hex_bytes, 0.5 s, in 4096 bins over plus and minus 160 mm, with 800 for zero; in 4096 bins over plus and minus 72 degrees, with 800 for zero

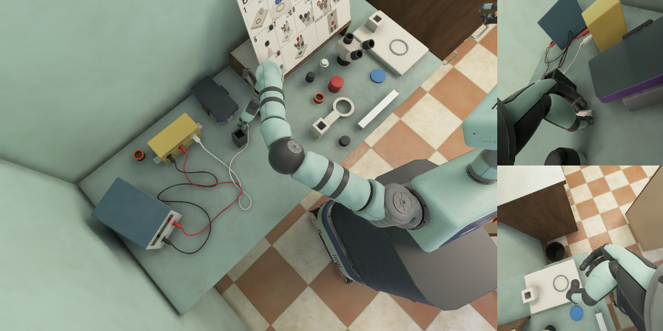R 686 678 653, -61 60 52, 71 70 2, 12, tips 14 22 91, 14 56 91, 5 37 62. L -2 926 416, -12 99 6, 45 0 89, 19, tips 12 -23 105, 18 -55 106, 3 -55 105. Base. Camera 940, 1 96 26, 100 -1 0

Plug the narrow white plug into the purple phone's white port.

800800800800800800D9A8008008008008008008008008007C47F480B7CE836970C46800800800800800800800800800800800800
